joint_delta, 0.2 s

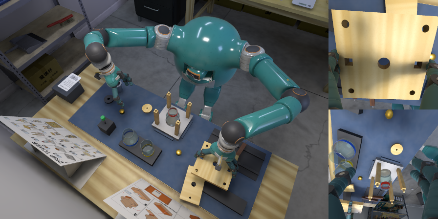R joints 118 80 -54 93 118 -108 -143, 490 -247 233, -6 25 -97, -97 -23 0, 100, tips 0 -59 145, 12 58 147, -12 58 147. L joints 126 65 -79 81 -81 91 -51, 621 210 139, 14 -1 -99, -9 -100 0, 126, tips 0 82 142, 12 -79 144, -12 -79 143. Torso joints 358. Base. Camera 913 129 943, -48 -22 -85, -37 93 -3

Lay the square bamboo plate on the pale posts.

R499501500501500501500501t500500500i500500500m500501500 L533486511549523525562500t500465509i500529508m500524507 B500500500
